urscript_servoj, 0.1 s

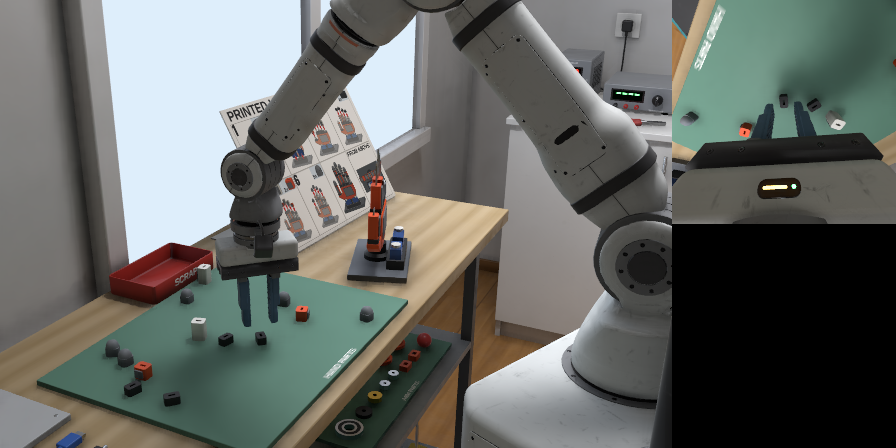R joints -27 35 108 0 37 49, 518 234 54, -1 0 -100, 38 93 0, 29. Torso joints 475. Base. Camera -359 812 600, 72 -59 -36, -64 -77 0
servoj([-0.4714, 0.6170, 1.8778, 0.0040, 0.6522, 0.8536])
rq_move(189)
set_torso([0.475])
set_base([0.000, 0.000, 0.0000])

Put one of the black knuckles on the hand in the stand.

servoj([-0.4695, 0.6301, 1.8761, 0.0041, 0.6412, 0.8429])
set_base([0.000, 0.000, 0.0001])
